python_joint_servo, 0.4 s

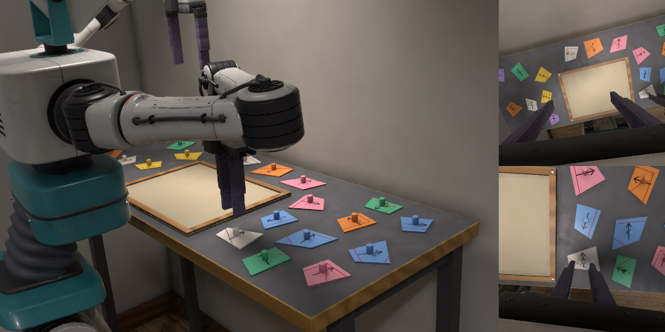R joints 96 63 -91 138 -84 91 -104, 300 -221 69, -1 1 -100, 0 -100 -1, 32. L joints 119 28 -81 87 -64 113 -114, 422 128 311, 0 0 -100, 0 -100 0, 128. Torso joints 330. Base. Camera -228 -1142 515, 50 80 -33, 83 -55 -8
right.servo_j([1.680, 1.096, -1.589, 2.416, -1.471, 1.583, -1.819])
right.gripper.move(0.032)
left.servo_j([2.077, 0.496, -1.407, 1.520, -1.113, 1.971, -1.985])
left.gripper.move(0.128)
torso.move(0.330)
base.move(0.000, 0.000, 0.000)

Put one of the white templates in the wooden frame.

right.servo_j([1.611, 1.115, -1.631, 2.433, -1.573, 1.537, -1.823])
